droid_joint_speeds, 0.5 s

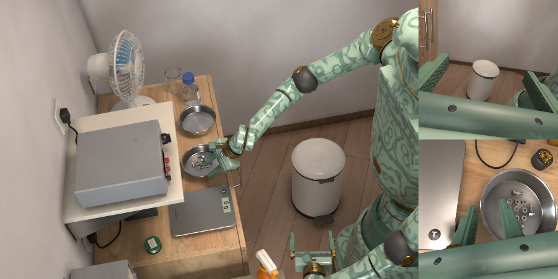R joints 54 22 -64 66 34 -67 -132, 660 -199 69, 66 -12 -74, 24 -90 36, 32. L joints 24 6 -3 41 129 -124 104, 372 89 -6, -20 -97 -10, -98 20 5, 110. Torso joints 387. Camera 633 874 1440, 0 -66 -75, -98 13 -12

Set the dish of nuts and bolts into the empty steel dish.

[-0.02, -0.08, -0.05, -0.20, -0.11, 0.19, -0.01, 0.71, 0.00, 0.00, 0.00, 0.00, 0.00, 0.00, 0.00, 0.00, 0.000]
